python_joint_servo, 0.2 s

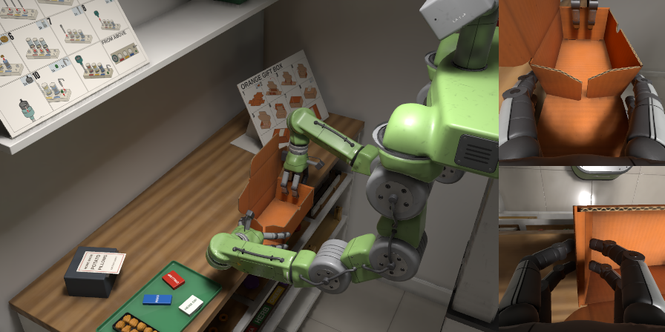R joints 9 -16 65 55 55 -132 -49, 485 -233 903, 0 11 -99, -1 99 11, 16, tips 19 -15 145, 18 17 145, -18 16 145, -18 -15 145. L joints 1 -7 44 44 98 -106 25, 488 -18 890, 0 -90 -44, -100 1 0, 126, tips 19 76 146, 18 -68 149, -18 -78 145, -18 78 145. Torso joints 775. Base. Camera -57 1054 1961, 40 -72 -57, -88 -48 0
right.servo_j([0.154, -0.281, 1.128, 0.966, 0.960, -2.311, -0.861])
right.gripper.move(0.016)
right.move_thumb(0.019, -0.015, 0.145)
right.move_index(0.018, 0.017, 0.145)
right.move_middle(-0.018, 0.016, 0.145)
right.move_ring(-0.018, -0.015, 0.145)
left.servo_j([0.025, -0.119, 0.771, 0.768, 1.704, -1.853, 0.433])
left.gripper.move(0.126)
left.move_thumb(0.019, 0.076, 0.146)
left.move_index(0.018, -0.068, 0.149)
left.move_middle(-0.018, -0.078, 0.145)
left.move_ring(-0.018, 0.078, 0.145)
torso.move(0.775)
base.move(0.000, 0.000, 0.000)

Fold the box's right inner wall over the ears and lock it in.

right.servo_j([0.130, -0.285, 1.121, 0.983, 0.907, -2.305, -0.853])
right.gripper.move(0.001)
right.move_thumb(0.019, -0.005, 0.141)
right.move_index(0.018, 0.000, 0.139)
right.move_middle(-0.018, 0.001, 0.139)
right.move_ring(-0.018, 0.001, 0.138)
left.servo_j([0.026, -0.118, 0.771, 0.767, 1.705, -1.855, 0.434])
left.gripper.move(0.113)
left.move_thumb(0.019, 0.075, 0.147)
left.move_index(0.018, -0.064, 0.150)
left.move_ring(-0.018, 0.077, 0.145)
